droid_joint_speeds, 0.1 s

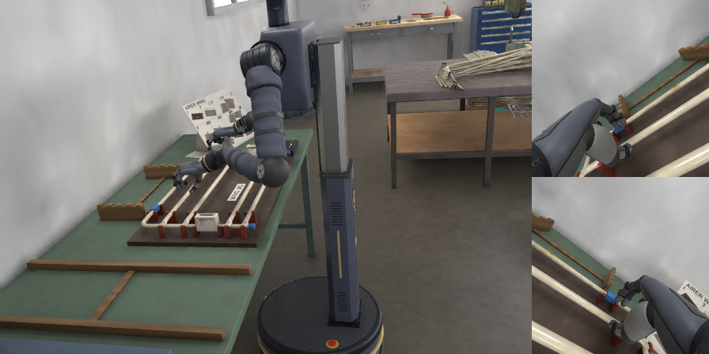R joints -18 37 -27 123 -30 -44 61, 424 -207 915, 42 1 -91, 91 2 42, 31, tips 15 24 124, 23 70 125, 6 70 125, -10 40 66, -21 39 60. L joints -14 35 -37 123 -37 -53 67, 415 171 914, 42 0 -91, -91 -2 -42, 32, tips 15 -23 125, 23 -70 126, 6 -70 126, -10 -40 66, -21 -39 60. Torso joints 840. Base. Camera -301 1628 1562, 25 -89 -37, -97 -23 -11

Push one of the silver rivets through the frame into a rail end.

[-0.01, -0.03, 0.00, -0.06, -0.04, 0.05, 0.02, 0.67, 0.000, 0.000, 0.000, 0.000, 0.000, 0.000, 0.000, 0.000, 0.000, 0.000, 0.000, 0.000, 0.000, 0.000, 0.000, -0.01, -0.02, 0.00, -0.06, -0.04, 0.05, 0.03, 0.66, 0.000, 0.000, 0.000, 0.000, 0.000, 0.000, 0.000, 0.000, 0.000, 0.000, 0.000, 0.000, 0.000, 0.000, 0.000, 0.063, 0.000, 0.000, 0.00]
